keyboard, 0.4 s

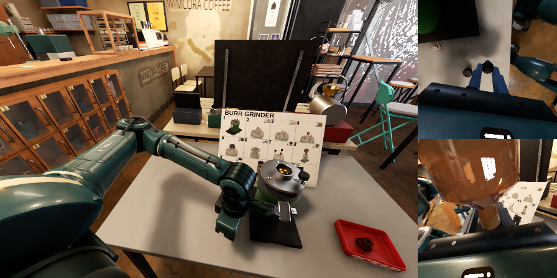R 479 215 161, -78 -1 63, 63 0 78, 42. L 63 454 202, 1 100 0, -48 0 -88, 23. Base. Head 29 35. Camera 527, 0 57 82, 100 0 0

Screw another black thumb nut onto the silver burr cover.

R> x10 L> d5 r70 w5 q29 x8
